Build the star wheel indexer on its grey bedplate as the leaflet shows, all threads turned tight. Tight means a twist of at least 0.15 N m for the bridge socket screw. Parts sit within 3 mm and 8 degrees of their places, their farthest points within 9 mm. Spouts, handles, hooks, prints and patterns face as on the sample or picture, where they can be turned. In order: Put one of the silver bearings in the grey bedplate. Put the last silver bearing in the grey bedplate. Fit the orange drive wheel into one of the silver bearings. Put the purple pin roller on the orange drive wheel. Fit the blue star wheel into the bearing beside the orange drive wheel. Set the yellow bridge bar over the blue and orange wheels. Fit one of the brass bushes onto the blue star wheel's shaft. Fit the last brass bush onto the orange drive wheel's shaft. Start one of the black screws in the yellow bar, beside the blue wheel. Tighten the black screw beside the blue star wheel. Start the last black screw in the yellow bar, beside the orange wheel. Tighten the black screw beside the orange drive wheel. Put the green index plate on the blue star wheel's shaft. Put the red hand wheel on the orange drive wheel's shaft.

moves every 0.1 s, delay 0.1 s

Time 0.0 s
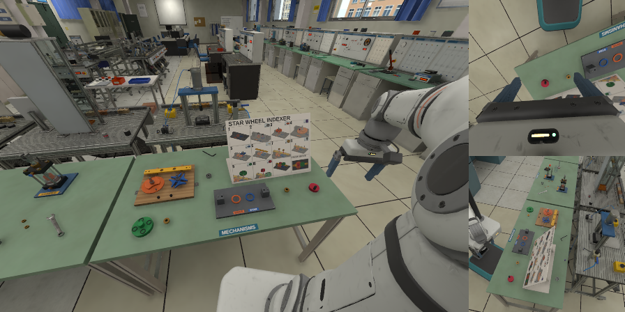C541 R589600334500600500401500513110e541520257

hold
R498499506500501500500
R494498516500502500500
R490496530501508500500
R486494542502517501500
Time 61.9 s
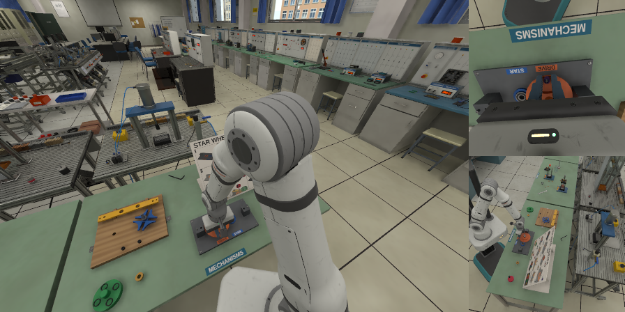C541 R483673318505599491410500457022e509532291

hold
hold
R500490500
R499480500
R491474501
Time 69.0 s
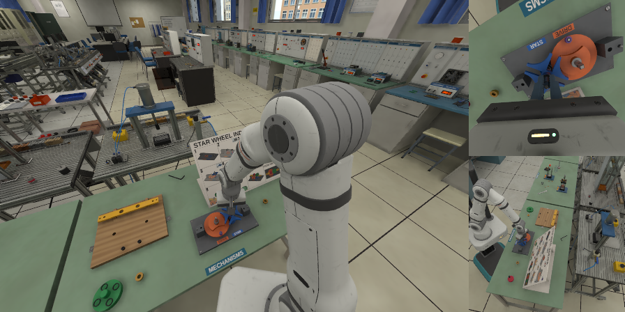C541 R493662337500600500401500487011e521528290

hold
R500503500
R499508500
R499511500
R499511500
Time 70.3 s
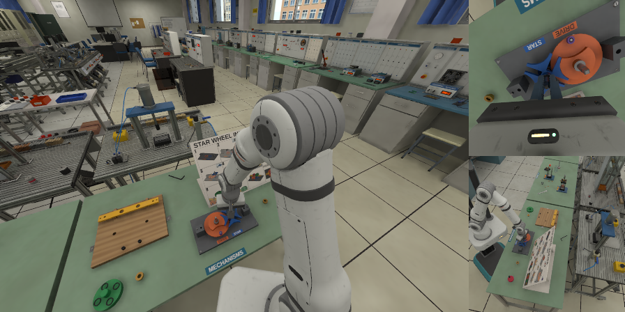C541 R493669338499600500401499487011e518531295

R501502500499500500513
R501501500
hold
hold
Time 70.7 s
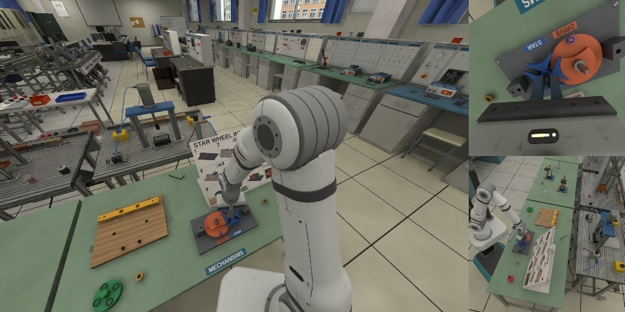C541 R493668337499600499401499487017e518531294

R500500500
hold
hold
hold
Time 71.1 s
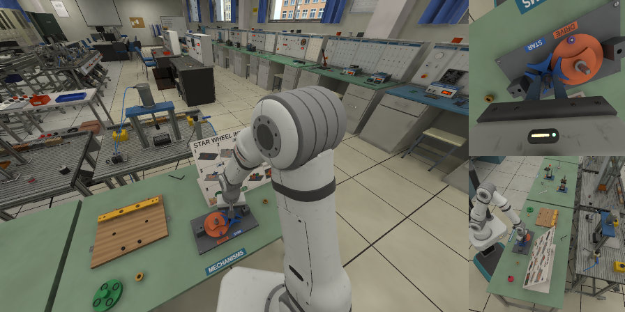C541 R493669337499600499401499487024e518531295

R500489500
R500478500500500500520
R499471500
R497474500
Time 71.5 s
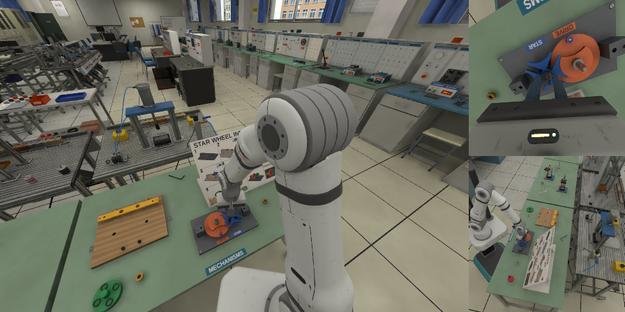C541 R493664337499600499401499487024e520529291

R486482501500501500500
R473491502500503500500
R457498503500506500500
R447502505500509500500
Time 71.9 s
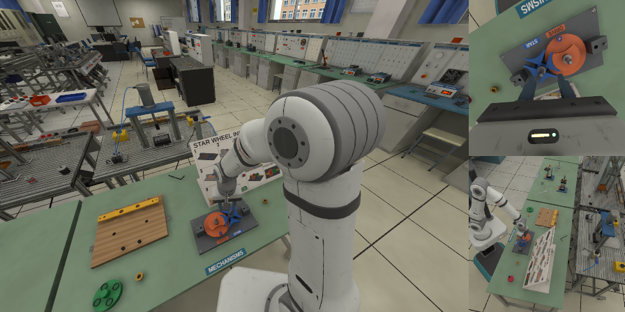C541 R487656337499600499401499489044e520527286

R442504505500513500500
R442504505500517500500
R444504504500519501500
R446503504500520501500
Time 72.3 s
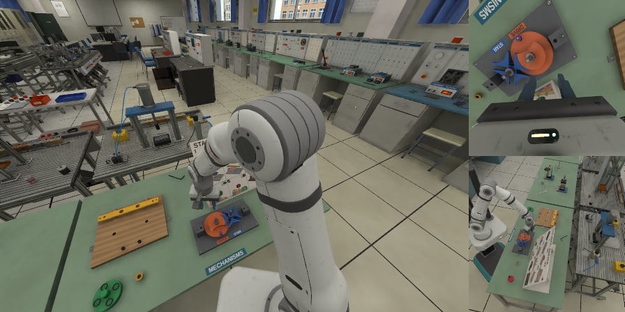C541 R465658339500600499400500506044e509532291

R447503505500521501500
R447503505500521500500
R447504505500521500500
R448503504500521501500
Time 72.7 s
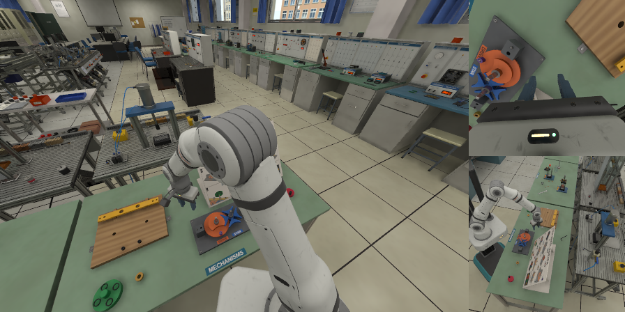C541 R443659341500600500406500534044e496539294

R448503504500521501500
R448503504500520501500
R447504505500520500500
R447503505500521500500
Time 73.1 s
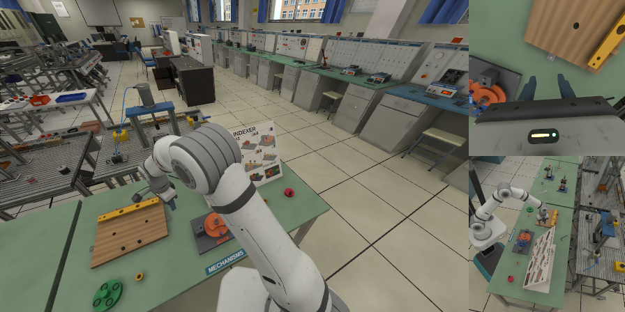C541 R422660342500600499420500560044e484548297

R447503504501521500500
R447503504501520501500
R444504504500518501500
R443504506500516501500
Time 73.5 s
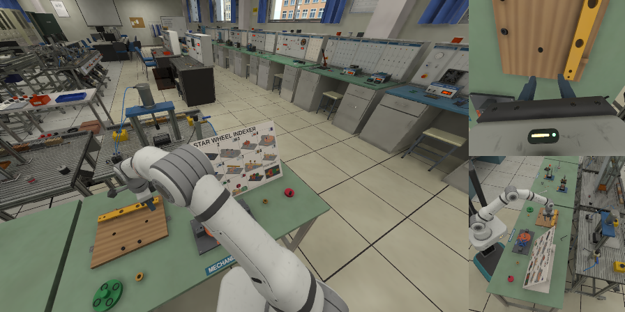C541 R400661343501600500441500581044e471562299

R445507505500512500500
R450509505501508501500
R462513503501505501500
R477516502
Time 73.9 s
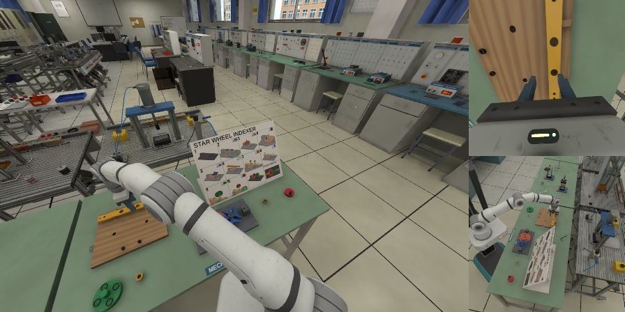C541 R379664345501600500456501590044e458585302

R489513501
hold
hold
hold
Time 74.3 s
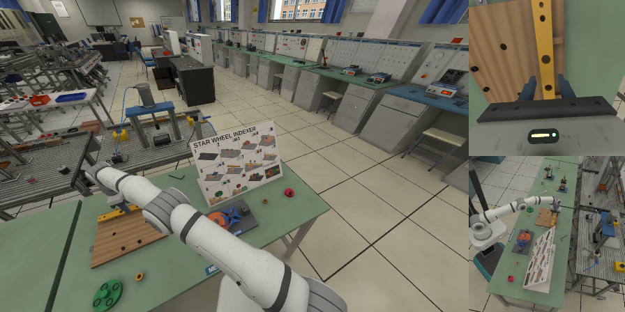C541 R372669345500600500458500591044e454598302

hold
R499506501500501500500
R499512501
R499515500499501500500
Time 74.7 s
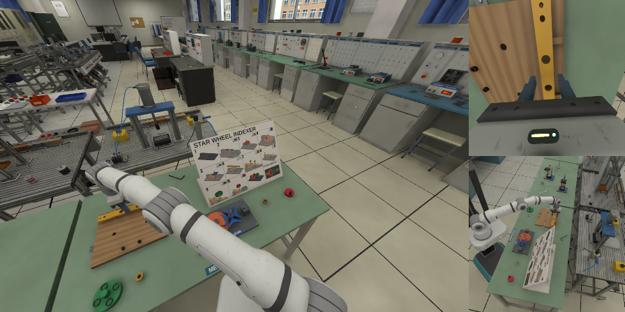C541 R372670346500600500458500591044e454598303

R499511500
R500507500
hold
hold
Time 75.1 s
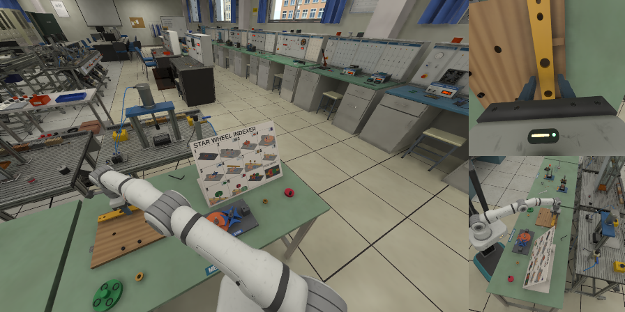C541 R372675346500600500459500591044e453602303

R500499500500500500460
R500500500500500500460
R500500500500500500460
R500499500500500500460
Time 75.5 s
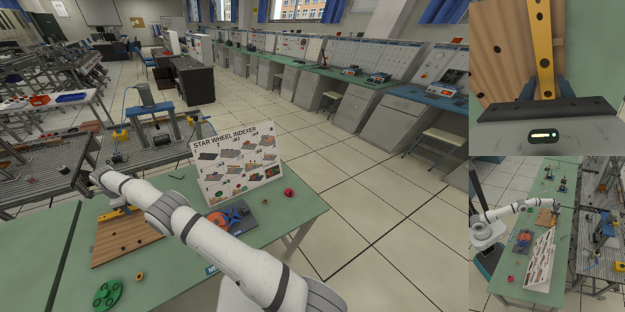C541 R372675346500600500459500591041e453602303

hold
hold
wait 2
R500490500
R501481499
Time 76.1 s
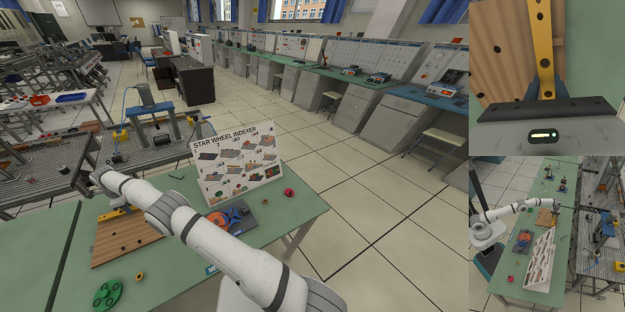C541 R372675346500600499459501591029e453602303

R507478499
R515483498
R529487497
R541489495
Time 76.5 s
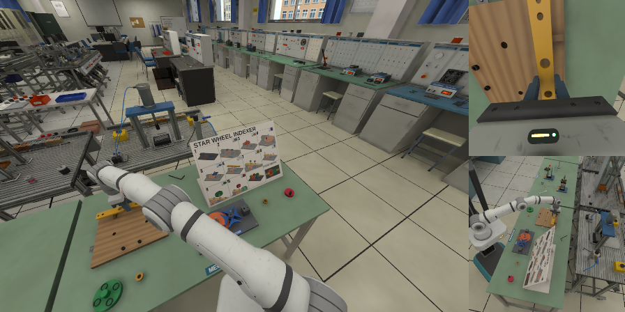C541 R375668345500600500459500591029e456593303

R552489493
R557490493
R560492492
R561493492500499499500
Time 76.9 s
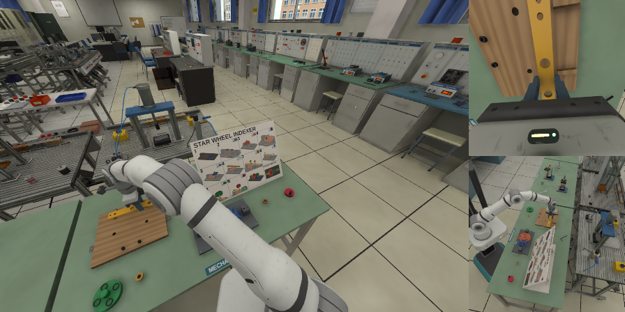C541 R393664343499600500459500591029e467568300

R560493492
R559492492
R560492492
R560493493
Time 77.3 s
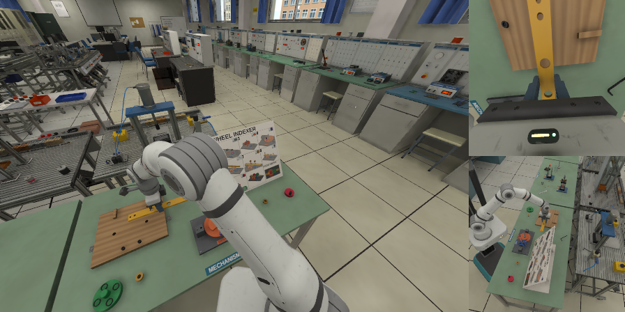C541 R418661341499600500458500591029e482550297

R559493493500499499500
R559492493
R559492492
R559492492
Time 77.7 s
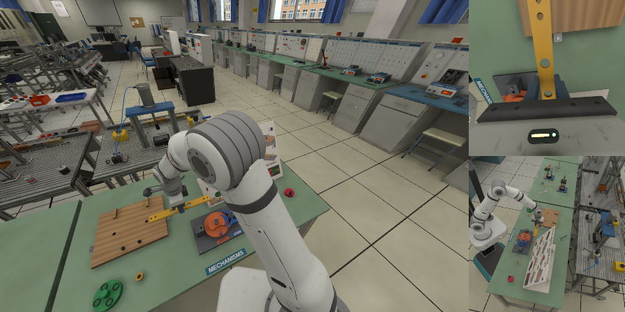C541 R442658338500600500458500591029e496539293

R559493493
R559494493500499499500
R558497493
R555500493
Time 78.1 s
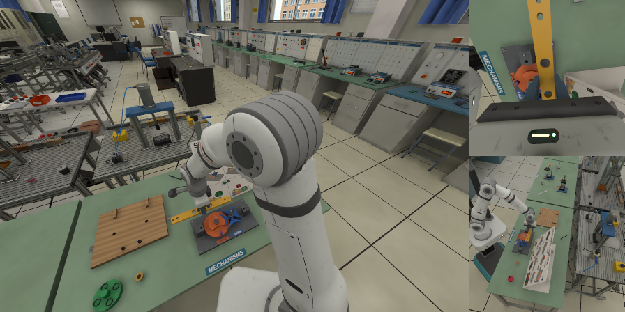C541 R466656335500600500457500590029e510530287

R543506495
R528510497
R513509499
hold
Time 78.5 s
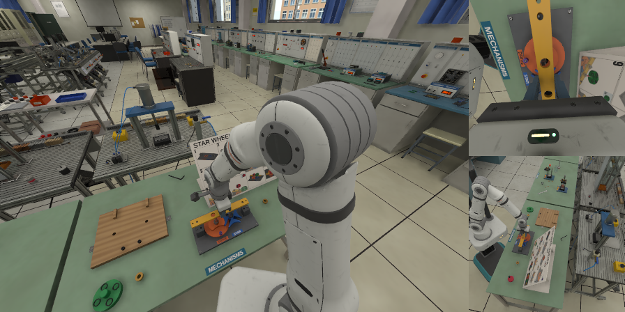C541 R484658333500600500457500590029e518527285

hold
hold
R500501500499500501500
R501504500
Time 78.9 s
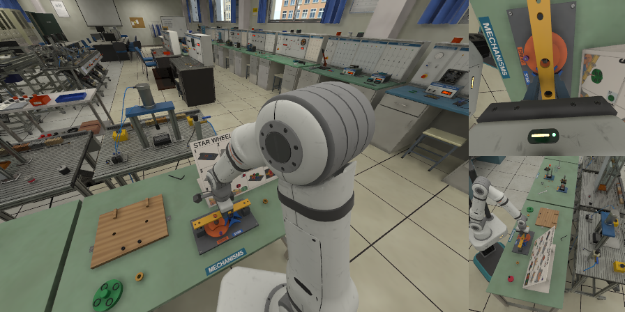C541 R485659333501600500457500590029e519527285

R501507500
R500510500
R500511499
R500511500
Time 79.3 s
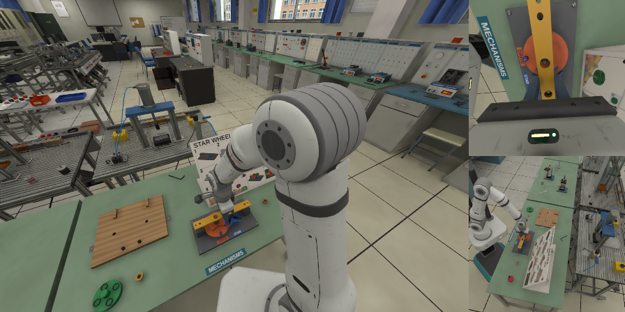C541 R485661333500600499457501590029e518528288

R500510500
R500511500
R500511500
R500510500
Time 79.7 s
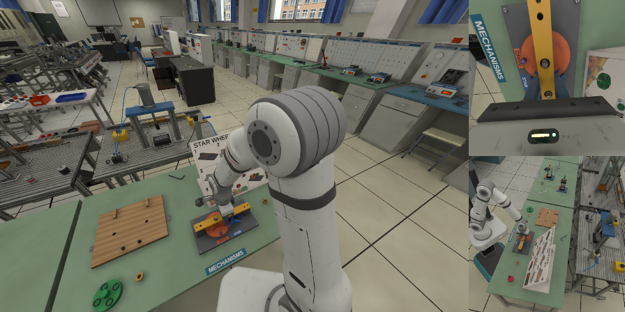C541 R485666333500600499457500590029e515530291

R500507500
hold
hold
R500502500
R500501500500500500513
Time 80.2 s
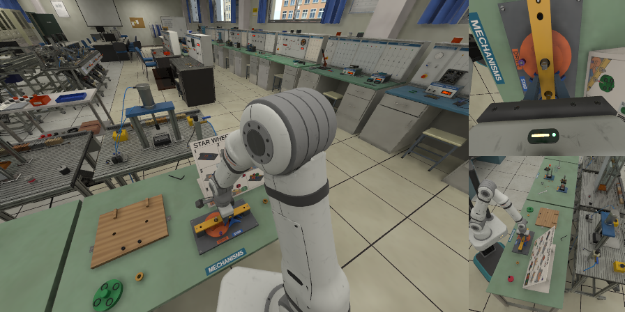C541 R485668333500600499457501590029e514531293

hold
hold
hold
hold
R500499499
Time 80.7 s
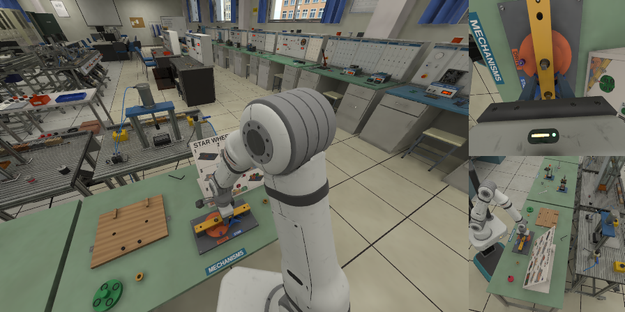C541 R485668333500600499457501590042e514531293

hold
hold
hold
R500490500
R502480501500500500497
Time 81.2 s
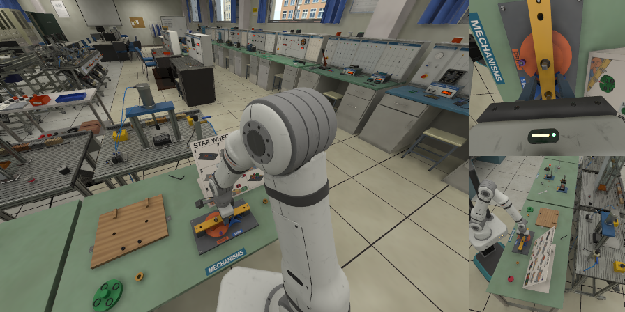C541 R485668333500600499457501590042e514531292

R509475505
R518477510
R531484517
R541492523
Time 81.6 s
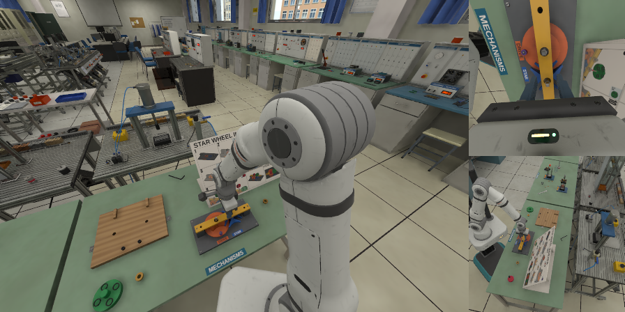C541 R490659336500600499457500590039e520528287

R547500526
R549505527
R549507527501500499500
R549509527
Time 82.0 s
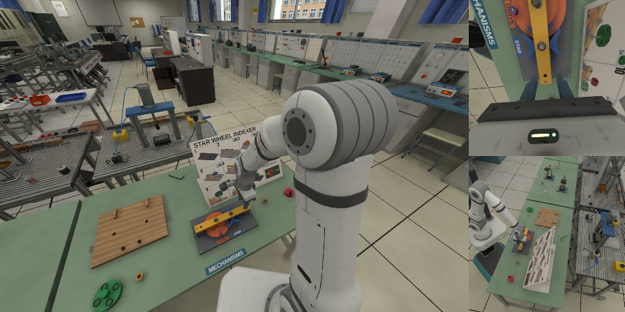C541 R509659347499600499457500590039e527528290

R548513526
R547516526
R543522524
R536526520
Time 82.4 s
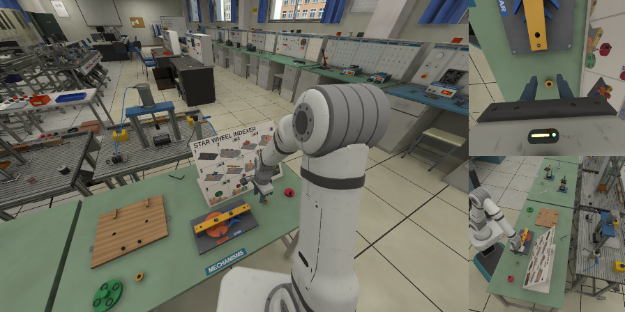C541 R527664357499600500457500590039e534531299

R523527513
R512522506
R504513502
hold
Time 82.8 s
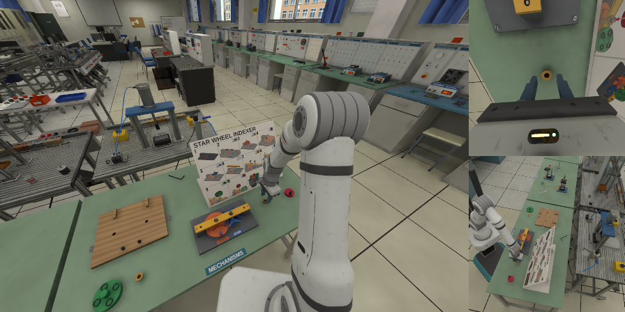C541 R536674362500600500457500590039e538537310

hold
hold
hold
R501506500
R501512500
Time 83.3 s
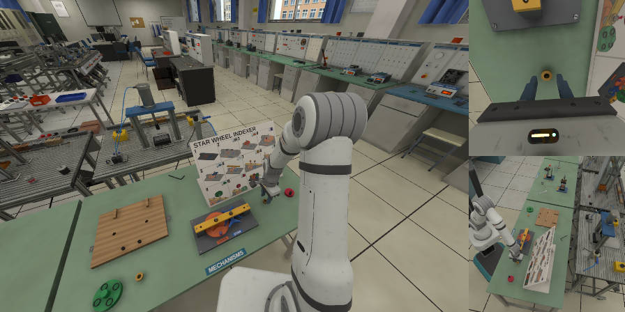C541 R536674362500600500457500590039e538538311

R501514500
R500511500
R500506500
hold
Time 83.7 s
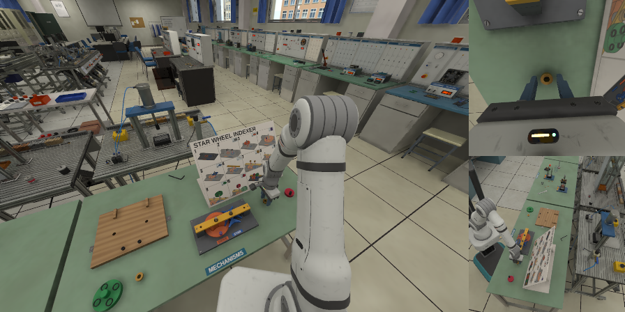C541 R536679362500600500457500590039e538540315

hold
R500500500500500500461
hold
hold
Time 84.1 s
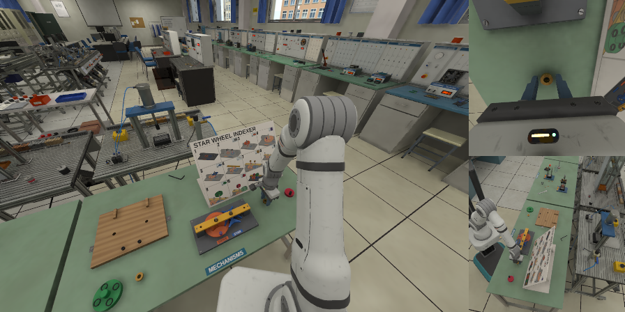C541 R536680362500600500457500590031e538541315

hold
hold
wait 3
R500490499
R499480499
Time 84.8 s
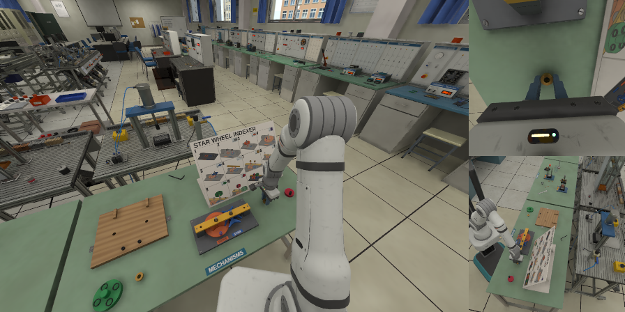C541 R536680362500600500457500590025e538541315

R492468495
R483462490
R471464484
R463471478
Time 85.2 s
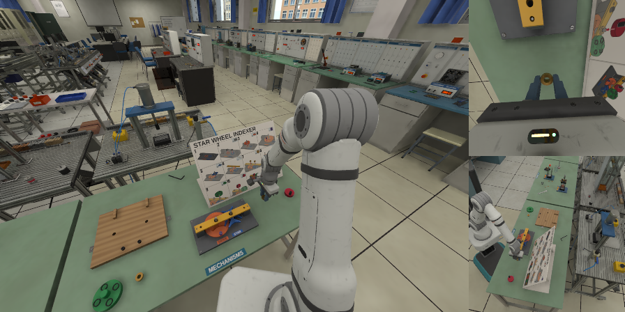C541 R532667360500600500457500590025e537534306

R457480476
R454486474
R453490474
R453491474
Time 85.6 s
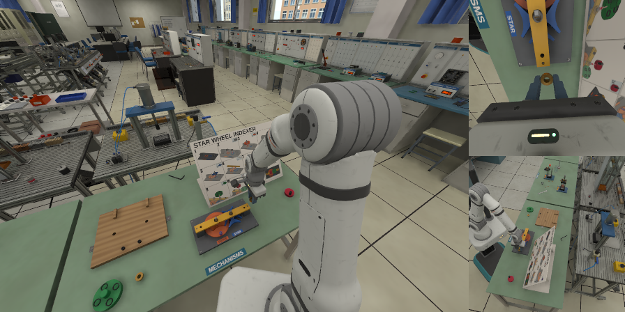C541 R514659349500600500457500590025e531528293

R455493474
R458495476
R468499481
R478502488
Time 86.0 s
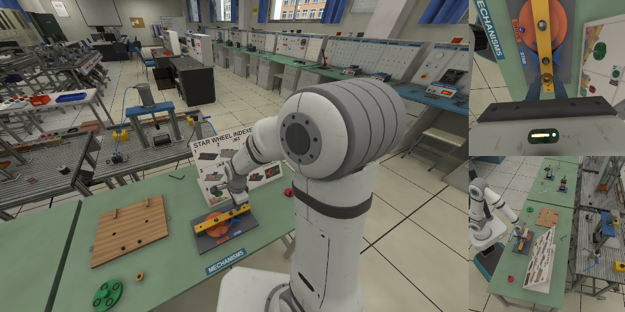C541 R497656339501600500457500590025e525526286

R489502494
hold
hold
hold
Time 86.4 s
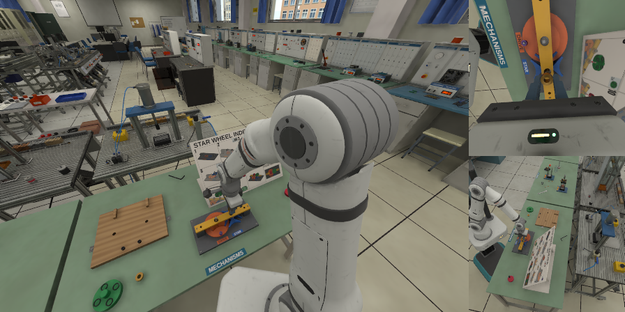C541 R493657337500600500457500590025e523527285

R500501501
R500503502
R500507502
R500511501
